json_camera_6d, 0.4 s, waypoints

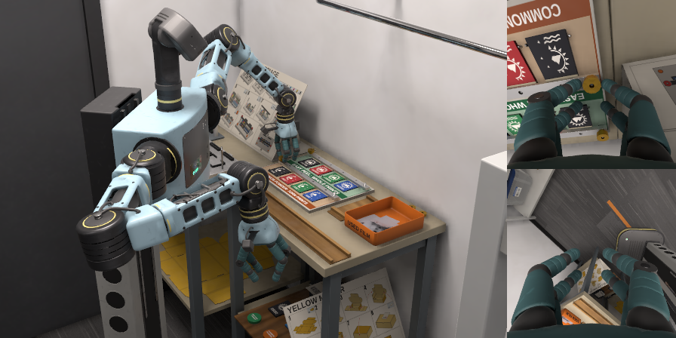R 29 220 1432, 19 90 39, -95 7 29, 30, tips 19 -23 131, 19 23 131, -19 23 131, -19 -23 131. L 118 -47 2340, 6 89 45, -34 -40 85, 26, tips 19 21 131, 19 -21 131, -19 -21 131, -19 22 131. Base. Camera 1018, -2 -90 -44
{"right": {"position": [0.029, 0.220, 1.432], "rotation": [-0.237, 0.429, -0.872, -0.954, 0.068, 0.293], "gripper": 0.030, "thumb": [0.019, -0.023, 0.131], "index": [0.019, 0.023, 0.131], "middle": [-0.019, 0.023, 0.131], "ring": [-0.019, -0.023, 0.131]}, "left": {"position": [0.118, -0.047, 2.340], "rotation": [-0.939, 0.205, -0.275, -0.337, -0.405, 0.850], "gripper": 0.026, "thumb": [0.019, 0.021, 0.131], "index": [0.019, -0.021, 0.131], "middle": [-0.019, -0.021, 0.131], "ring": [-0.019, 0.022, 0.131]}, "base": [0.000, 0.000, 0.000]}

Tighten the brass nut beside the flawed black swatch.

{"right": {"position": [0.029, 0.219, 1.432], "rotation": [-0.237, 0.431, -0.871, -0.954, 0.068, 0.293], "gripper": 0.030, "thumb": [0.019, -0.023, 0.131], "index": [0.019, 0.024, 0.131], "middle": [-0.019, 0.023, 0.131], "ring": [-0.019, -0.023, 0.131]}, "left": {"position": [0.118, -0.048, 2.339], "rotation": [-0.941, 0.202, -0.272, -0.333, -0.406, 0.851], "gripper": 0.016, "thumb": [0.019, 0.016, 0.131], "index": [0.019, -0.016, 0.131], "middle": [-0.019, -0.017, 0.131], "ring": [-0.019, 0.017, 0.131]}, "base": [0.000, 0.000, 0.000]}
